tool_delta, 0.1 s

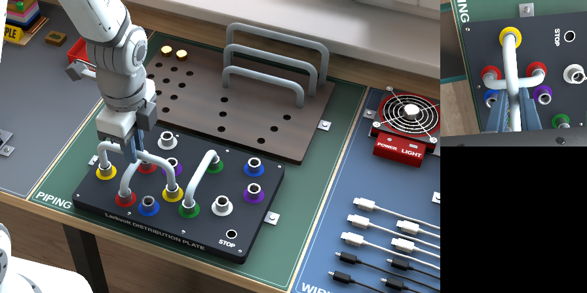R -150 844 751, 0 100 0, 38 0 92, 12. Camera 939, -1 74 67, 100 1 0

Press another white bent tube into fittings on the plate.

R500500505500500500488
